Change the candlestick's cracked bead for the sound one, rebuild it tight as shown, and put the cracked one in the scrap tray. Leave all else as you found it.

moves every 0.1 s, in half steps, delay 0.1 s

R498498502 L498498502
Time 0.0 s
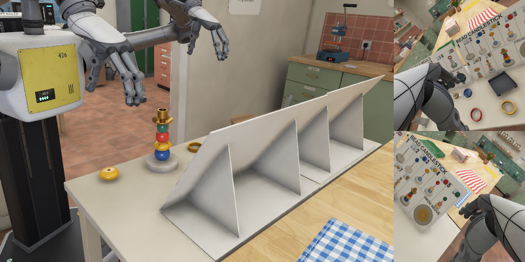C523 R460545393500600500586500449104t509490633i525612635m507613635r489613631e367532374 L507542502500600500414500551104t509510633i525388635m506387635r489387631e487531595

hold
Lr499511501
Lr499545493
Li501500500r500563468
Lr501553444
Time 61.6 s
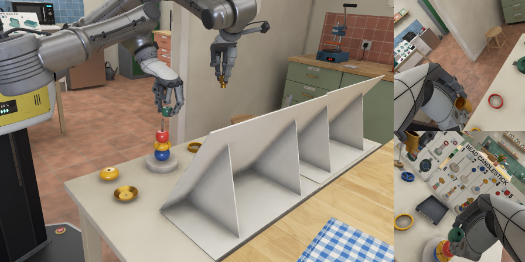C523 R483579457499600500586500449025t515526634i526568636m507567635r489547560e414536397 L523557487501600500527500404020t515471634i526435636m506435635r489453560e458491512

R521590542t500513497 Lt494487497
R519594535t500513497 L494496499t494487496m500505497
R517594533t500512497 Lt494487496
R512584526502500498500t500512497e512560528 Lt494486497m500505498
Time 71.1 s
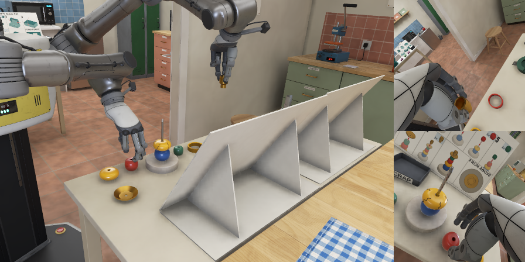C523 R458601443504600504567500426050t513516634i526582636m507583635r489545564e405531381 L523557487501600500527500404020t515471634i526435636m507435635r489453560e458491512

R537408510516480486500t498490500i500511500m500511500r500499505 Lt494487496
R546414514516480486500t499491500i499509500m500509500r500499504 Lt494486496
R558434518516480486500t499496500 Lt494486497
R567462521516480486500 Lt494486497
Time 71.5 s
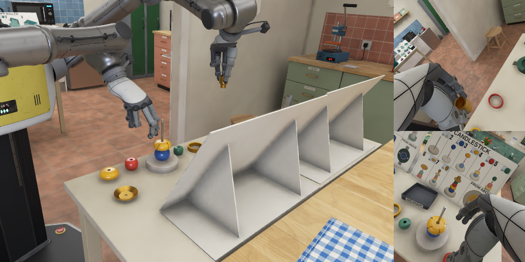C523 R468582446511598516578501437075t511504634i526596636m507596635r489544570e402525377 L523557487501600500527500404020t515472634i526436636m507435635r489453560e458491512

R554512515516482486500 Lt494486497
R529556507514484486500 Lt494486496i499507498
R508566501510488489500 Lt494486496
R498550500 Lt494486496
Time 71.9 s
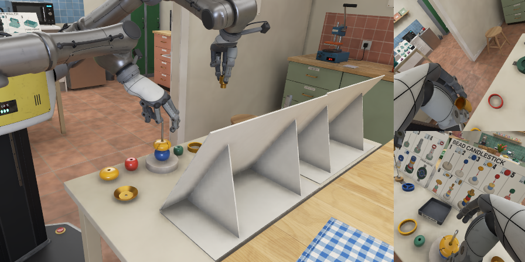C523 R478586449516595528585501448077t511504634i525597636m507597635r489544571e402534374 L523557487501600500527500404020t515471634i527435636m507435635r489453560e458491512

R496528499 Lt494487496
R496510501502500498500 Lt494487496
Lt494487496
Lt494487497
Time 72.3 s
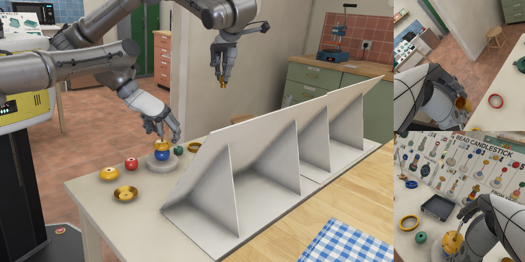C523 R478592449518594529586500449077t511504634i525597636m507597635r489544571e402537373 L523557487501600500527500404020t515471634i527435636m507435635r489453560e458491512

Lt494487497
Lt494487497
R498502500i500499500m500497500 Lt494486496
R496512499t500502500i500496500m500495500 Lt494486496
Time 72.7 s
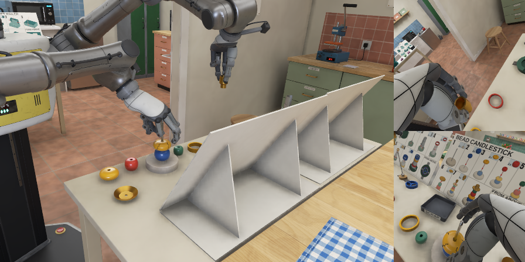C523 R478592449518594530586500449077t511504634i525597636m507597635r489544571e402537373 L523557487501600500527500404020t515471634i527436636m507435635r489453560e458491512

R496524499m500495500 Lt494486496
R498530500i500496500m500495500 Lt494487496
R498526500t500502500i500496500m500495500 Lt494487496
R496518499i500496500m500495500 Lt494487496
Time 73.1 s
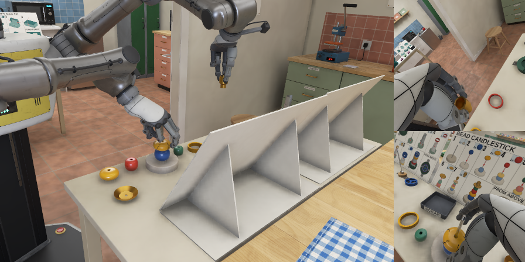C523 R478597449518594530586500449069t511506634i525592636m507591635r489544571e402541373 L523557487501600500527500404020t515471634i527435636m507435635r489453560e458491512

R496510499t500502500i501496500m500495500 Lt494487497
Rt500502500i501496500m500495500 Lt494487497
Rt500502500i500495500m500495500 Lt494487497
Rt501503500i500495500m500495500 Lt494487496
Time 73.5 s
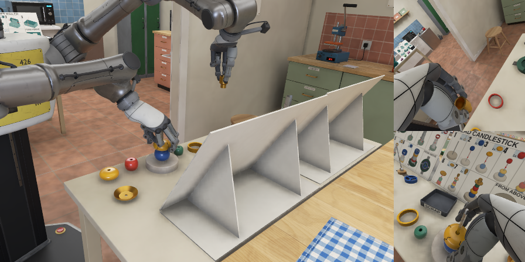C523 R478599449518594530586500449061t512508634i526587636m507584635r489544571e402542373 L523557487501600500527500404020t515471634i527436636m507435635r489453560e458491512

Ri500495500m500495500 Lt494487496
Rt501503500i500494500m500495500 Lt494487496
Rt501504500i500494500m500499500 Lt494487497
Rt501504500i500494500 Lt494487497
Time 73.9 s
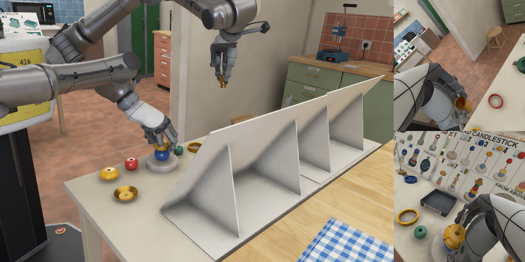C523 R478599449518594530586500449054t512511634i526581636m507580636r489544571e402542373 L523557487501600500527500404020t515471634i527436636m507435635r489453560e458491512

Rt501505500i500499500 Lt494487497
Rt501506500 Lt494487496i498508497
Rt500501500i499497500m500499500 Lt494487496
Rt500504499i499493499m500496499 Lt494486497
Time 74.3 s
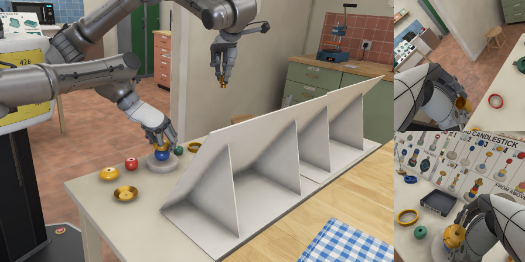C523 R478599449518594530586500449049t513515634i526579636m507580636r489544571e402542373 L523557487501600500527500404020t515472634i527436636m507435635r489453560e458491512

Rt500509499i499491498m500494498r500500497 Lt494486497i498507498
R496496499t501512498i499491498m500493498 Lt494486496
R496486499t500512498r500500497 Lt494486496
R496466499t500512499r500500497 Lt494486496
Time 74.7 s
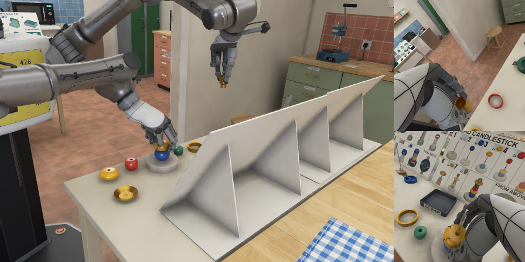C523 R478599449518594530586500449046t513516634i526578636m507579635r489544568e402541373 L523557487501600500527500404020t515471634i527435636m507435635r489453560e458491512

R496448501t500511499r500500497 Lt494487496
R496434501t500511499r500500497 Lt494487496
R496426499t500511499r500501497 Lt494487496
R496422499t500511499r500501497 Lt494487497
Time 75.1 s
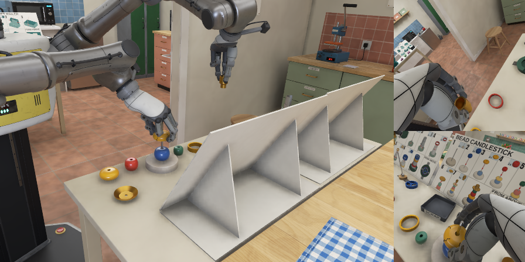C523 R478588449518594530586500449045t513516634i526577636m507579635r489544564e401534373 L523557487501600500527500404020t515472634i527436636m507435635r489453560e458491512

R496428499t500511499r500501497 Lt494486497
R496440499t500511499r500501498 Lt494486497
R496458499t500512499r500501498 Lt494486496
Rt500512499r500501499 Lt494486496
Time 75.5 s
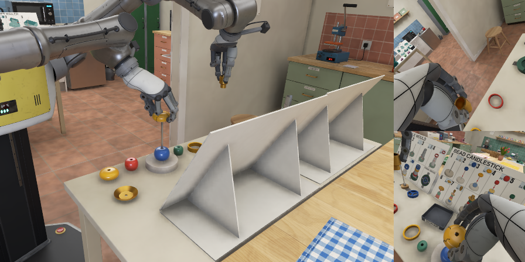C523 R478575449518594530586500449045t513516634i526577636m507578635r489545561e400528374 L523557487501600500527500404020t515472634i527436636m507435635r489453560e458491512

R498494498t500512499 Lt494486496
Rt500512499 Lt494487496
Rt500512498 Lt494487496
R495498493t500512498 Lt494487496
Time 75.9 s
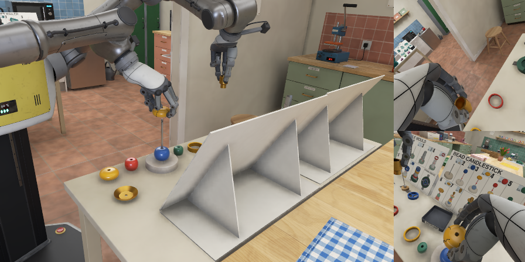C523 R478573449518594530586500449045t513516634i526577636m507578635r489546560e400527374 L523557487501600500527500404020t515472634i527436636m507435635r489453560e458491512

R492498472t500512498 Lt494486497
R490508450t500512499 Lt494487497
R488526427t500512499 Lt494487497
R487550419t499512499 Lt494486496
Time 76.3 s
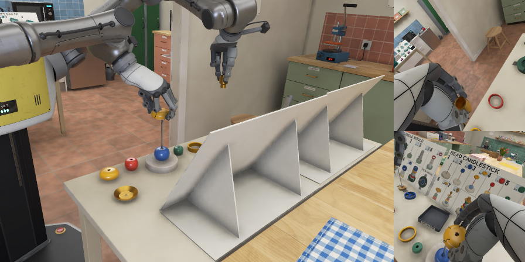C523 R477575442518594530586500449045t513516634i526577636m507578635r489546560e394529366 L523557487501600500527500404020t515472634i527436636m507435635r489453560e458491512

R488572425t499512499 Lt494486496
R490588440t499512499 Lt494486496
R491596454t499512498i500494499 Lt494487496
R491596466t499512498m500496499 Lt494487496
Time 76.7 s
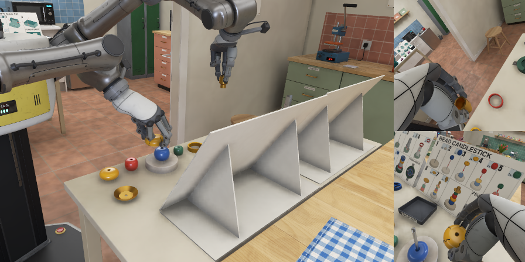C523 R475591427518594530586500449045t513516634i526577636m507578635r489546560e388540357 L523557487501600500527500404020t515471634i527436636m507435635r489453560e458491512

R494586477t499512498 Lt494487496
R496570487t499512499 Lt494487497
R497548495t499512499 Lt494487497
R496530499t499512499 Lt494487497
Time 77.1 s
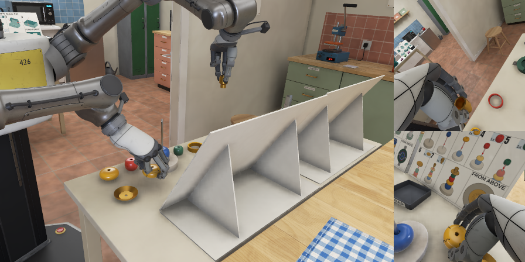C523 R475609422517594530586500449045t513516634i527577636m507578635r489546560e387550355 L523557487501600500527500404020t515472634i527436636m507435635r489453560e458491512

R496520501t499512499 Lt494486496
R498514500t499512499 Lt494486496
Rt499512498 Lt494486496
Rt499512498 Lt494487496
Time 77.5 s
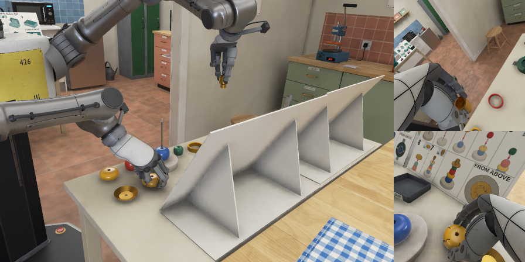C523 R475614422518594530586500449045t513516634i527577636m507578635r489546560e387552355 L523557487501600500527500404020t515472634i527436636m507435635r489453560e458491512

Rt499512498 Lt494487496
Rt499512499 Lt494487497
Rt499507499i499496499m500497499 Lt494487497
Rt500501500i500499500m500499500 Lt494487497
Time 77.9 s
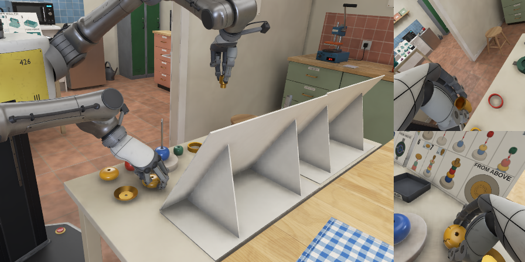C523 R475614422518594530586500449045t513516634i527577636m507578635r489546560e387552355 L523557487501600500527500404020t515472634i527436636m507435635r489453560e458491512

R498494502t500499500i500501500m500501500 Lt494486496
R498492502 Lt494486496
R496488501i500501500m500501500 Lt494486496
R492478501t500499500i500502500m500501500 Lt494487496i498508497
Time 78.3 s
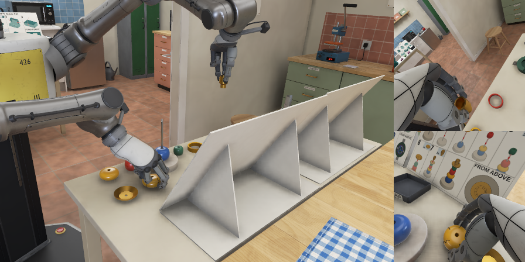C523 R475613422518594530586500449048t513514634i527578636m507580635r489546560e387551355 L523557487501600500527500404020t515472634i527436636m507435635r489453560e458491512

R479468503t499496500i500505500m500504500 Lt494487496
R456464507t499494500i500510500m500509500r500498504 Lt494487497
R433466513t499492500i499513500m500512500r500497507 Lt494486497
R414474518t499491500i499513500m500512500r500497507 Lt494486497
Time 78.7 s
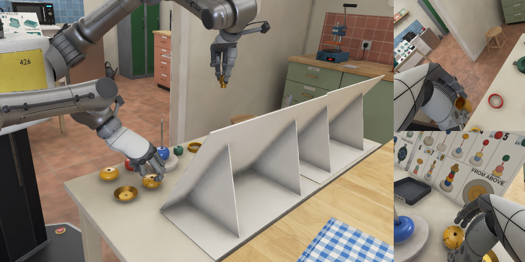C523 R470607423518594530586500449056t512511634i527583636m507584635r489546561e385548354 L523557487501600500527500404020t515472634i526436636m507435635r489453560e458491512

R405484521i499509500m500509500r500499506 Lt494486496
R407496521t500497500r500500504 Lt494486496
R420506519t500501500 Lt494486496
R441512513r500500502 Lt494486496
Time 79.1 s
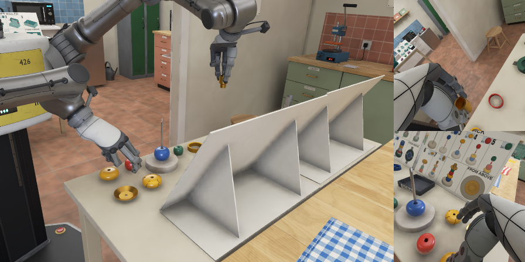C523 R449604427519594530586499449078t511503634i525597636m507597635r489543570e378544349 L523557487501600500527500404020t515472634i526436636m507435635r489453560e458491512

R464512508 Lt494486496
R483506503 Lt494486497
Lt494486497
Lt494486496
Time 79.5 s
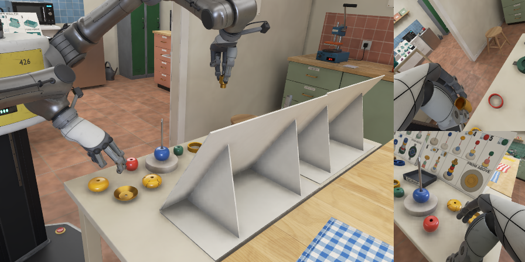C523 R443606429518594530586500449077t511504634i525597636m507597635r489543571e377545348 L523557487501600500527500404020t515472634i526436636m507435635r489453560e458491512

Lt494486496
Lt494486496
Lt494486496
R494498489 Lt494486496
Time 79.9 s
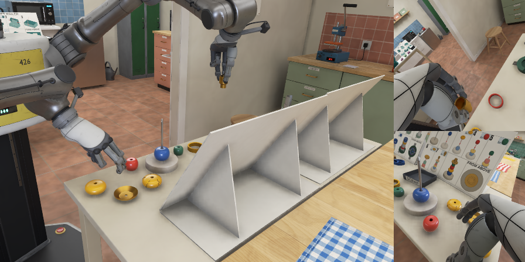C523 R443606429518594530586500449077t511504634i525597636m507597635r489543571e377545348 L523557487501600500527500404020t515472634i526436636m507435635r489453560e458491512

R488498472 Lt494486496
R482500450 Lt494486496
R478500436 Lt494486496
R481498442 Lt494486496
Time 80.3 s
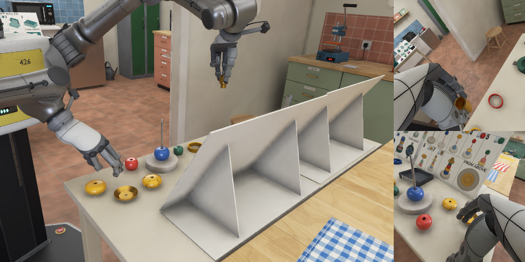C523 R441606423518594530586500449077t511504634i525597636m507597635r489543571e371545345 L523557487501600500527500404020t515472634i526436636m507435635r489453560e458491512

R486498459 Lt494486496i498507498
R493498481498500502500 Lt494486496
R497498495 Lt494486497
Lt494487496
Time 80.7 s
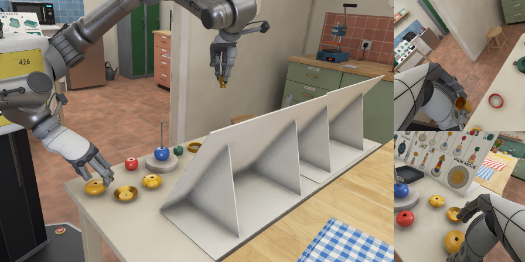C523 R439606413517594529586500449077t511504634i525597636m507597635r489543571e361543340 L523556487501600500527500404020t515472634i526435636m507435635r489453560e458491512

Lt494487496
Lt494486496
Lt494486497
Lt494487497
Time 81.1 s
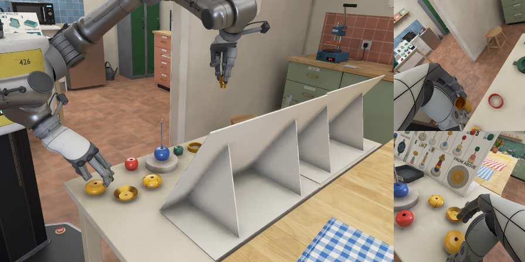C523 R439606413517594529586500449077t511504634i525597636m507597635r489543571e361543340 L523557487501600500527500404020t515472634i526435636m507435635r489453560e458491512

Lt494487497
Lt494486496
Lt494486496
R498500502 Lt494486496
Lt494487496
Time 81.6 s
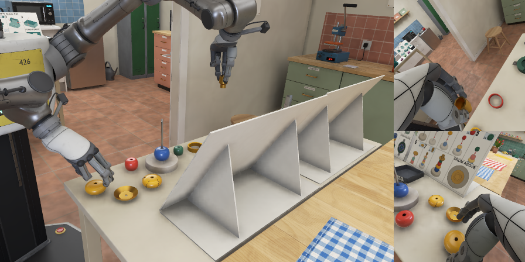C523 R439606413517594529586500449077t511504634i525597636m507597635r489543571e361543340 L523557487501600500527500404020t515472634i526435636m507435635r489453560e458491512

R498504502t500501500i500499500m500497500 Lt494487496
R498514498t501503500i500497500m500495500 Lt494487496
R499524496 Lt494487497
R499528496500500498500t501503500i500497500m500495500 Lt494487497
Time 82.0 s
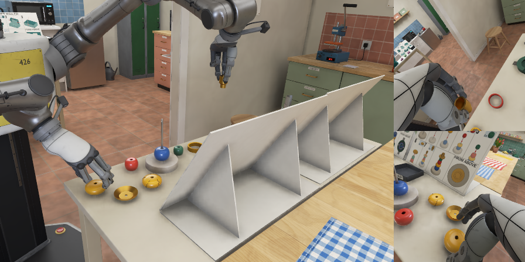C523 R439609413517594529586500449071t511506634i525594636m507593635r489543571e361545340 L523557487501600500527500404020t515472634i526435636m507435635r489453560e458491512

R498528500t501503500i500497500m500495500 Lt494486497
R498520502t501504500i500497500m500495500 Lt494486497
R498510502t501504500i500496500m500495500 Lt494486496
Rt501504500i500496500m500495500 Lt494486496
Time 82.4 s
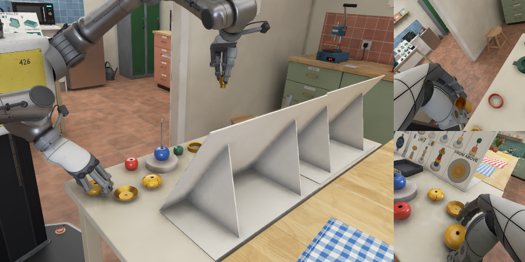C523 R439614412518594529586500449062t512510634i525591636m507587636r489543571e361549340 L523557487501600500527500404020t515472634i526436636m507435635r489453560e458491512

Rt501504500i500496500m500495500 Lt494486496
Rt501504500i500496500m500495500 Lt494487496
Rt501504500i500495500m500495500 Lt494487496
Rt501504500i500495500m500499500 Lt494487496
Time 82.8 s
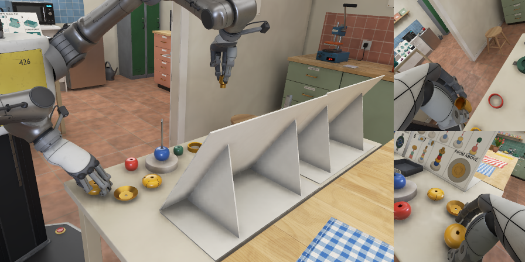C523 R439614413518594529586500449052t513515634i525585636m507581636r489543572e361549340 L523557487501600500527500404020t515472634i526436636m507435635r489453560e458491512

Rt501504500i500494500 Lt494486497
Rt500499500i500494500 Lt494486497
Ri500494500 Lt494486497
Rt500504499i500498499m500497499 Lt494486496
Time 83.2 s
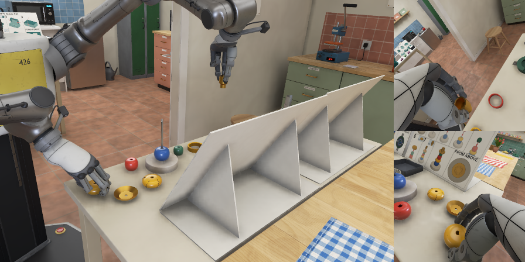C523 R439614413518594529586500449049t513515634i526579636m507582636r489543571e361549340 L523557487501600500527500404020t515472634i526435636m507435635r489453560e458491512

Rt501510499i500498499m499495499r500501498 Lt494486496
Rt501515499i500496499m499494499r500500497 Lt494486496
Rt501513499r500500497 Lt494487496
R498496500t501513498i499494499m500493498r500500497 Lt494487496
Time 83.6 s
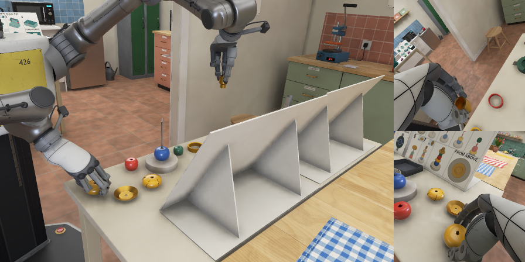C523 R439614413518594529586500449046t513518634i526579635m506581636r489543569e361549340 L523557487501600500527500404020t515472634i526435636m507435635r489453560e458491512

R500490502t501512498r500500497 Lt494487496
R501478504t501512498r500500497 Lt494486497
R508462511t501512498r500500497 Lt494486497
R521446522t501512498r500501497 Lt494486497
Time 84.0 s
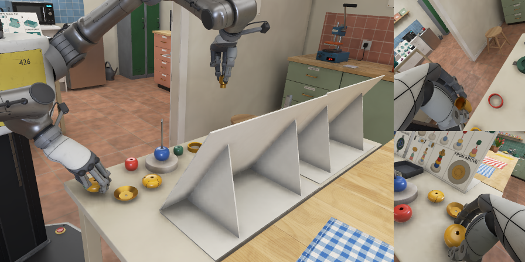C523 R439611413518594529586500449045t513518634i526579635m506580635r489543565e361548340 L523557487501600500527500404020t515472634i526436636m507435635r489453560e458491512

R533436534t500512498r500501497 Lt494486496
R544430544t500512498r500501497 Lt494486496
R550426551t500512498r500501498 Lt494486496
R554426555t500512498 Lt494487496
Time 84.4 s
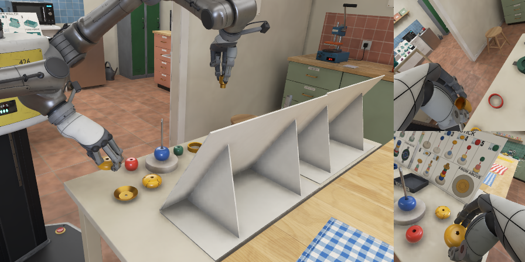C523 R447597420518594529586500449045t513518634i526579635m507580635r489545562e369541344 L523557487501600500527500404020t515472634i526435636m507435635r489453560e458491512

R554430555t500512498r500502499 Lt494487496
R556434556t500512498 Lt494486496
R557438558t500512498 Lt494486497
R559442560t500512498 Lt494486497
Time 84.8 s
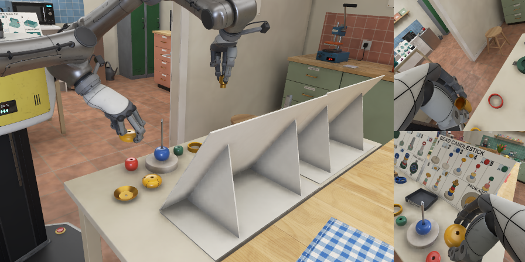C523 R461581434517594529586500449045t513518634i526579635m507580635r489547560e386531358 L523557487501600500527500404020t515472634i526435636m507435635r489453560e458491512

R561450561t500512498 Lt494486497
R559462558t500512498 Lt494486496i499507498
R550474551t500512498 Lt494486496
R536486538t500512498 Lt494486496
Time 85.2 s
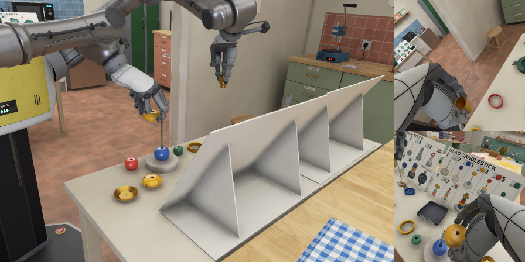C523 R473574445517594529586500449045t513518634i526579635m507580635r489547560e395528368 L523557487501600500527500404020t515471634i526435636m507435635r489453560e458491512

R523494522t500512498 Lt494487496
R507498507t500512498 Lt494487496
Rt500512498 Lt494487496
R496498499t500512498 Lt494487496
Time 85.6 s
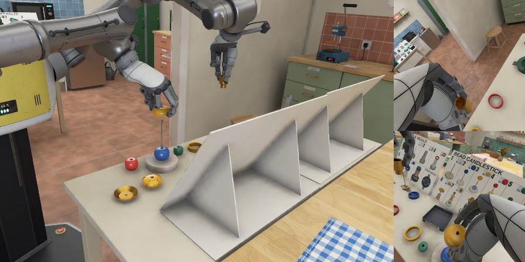C523 R478573450517594529586500449045t513518634i526579635m507580635r489547560e400527374 L523557487501600500527500404020t515471634i526435636m507435635r489453560e458491512

Rt500512498 Lt494487496
R498500500t500512498 Lt494487496
R498504498t500512499 Lt494487497
R498508498t499512499 Lt494487497
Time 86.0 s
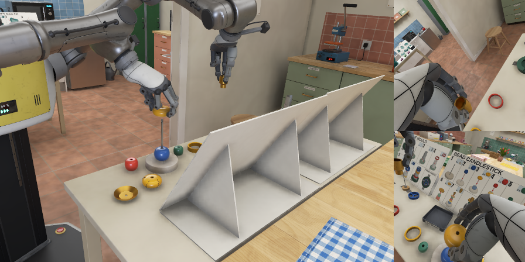C523 R478573450518594529586500449045t513518634i526579635m507580635r489547560e400527374 L523557487501600500527500404020t515471634i526435636m507435635r489453560e458491512

R498510500t499512498 Lt494487497
R496508499t499513498 Lt494487496
R496508499t499513498 Lt494487496
R496508499t499512498 Lt494487496
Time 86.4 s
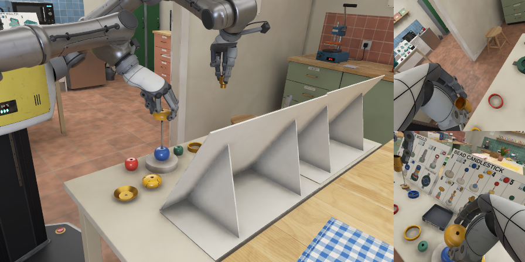C523 R478575450518594529586500449045t513518634i526579635m507580635r489547560e400528374 L523557487501600500527500404020t515471634i526435636m507435635r489453560e458491512

R496508499t499512498 Lt494487497
R496504499t499512498m501494498 Lt494487497
Rt499512498 Lt494487497
Rt499512498 Lt494487496
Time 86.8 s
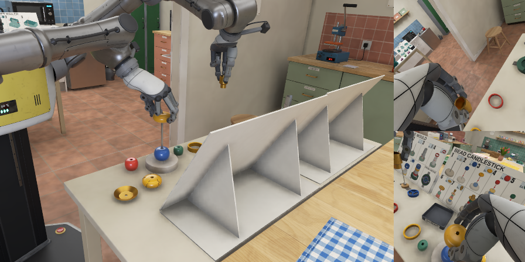C523 R478577450518594529586500449045t513518634i526579635m507580635r489547560e401529374 L523557487501600500527500404020t515472634i526435636m507435635r489453560e458491512

Rt499512498 Lt494487496
Rt499512499m500494499 Lt494487496
Rt499512499 Lt494487497
Rt499512498 Lt494487497
